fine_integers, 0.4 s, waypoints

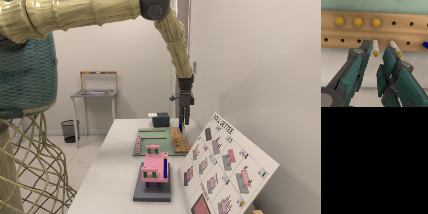R 819 -15 137, -1 0 -100, 46 89 0, 20. Base. Camera 413 -1042 493, 25 94 -25, 97 -25 0
81863,-1494,13736,-7416,-30474,58,2000,0,0,0

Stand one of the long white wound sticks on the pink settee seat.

81962,-1386,8148,-7504,-30506,-34,2000,8,1,5
